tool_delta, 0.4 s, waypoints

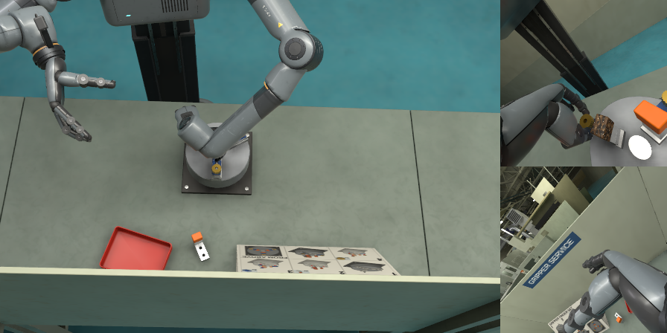R -267 1013 557, 91 22 -34, -39 28 -88, 96, tips 17 -13 122, 29 106 123, 6 107 125, -18 107 121. L -99 1490 760, 1 100 1, 32 0 -95, 10, tips 15 -28 123, 25 -65 125, 6 -45 64, -13 -42 56. Camera 1641, 4 92 40, 100 -5 0

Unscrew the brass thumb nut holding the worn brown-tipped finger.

R500500501 L501498501500500558503t500502500i500497500m500500500r500500501
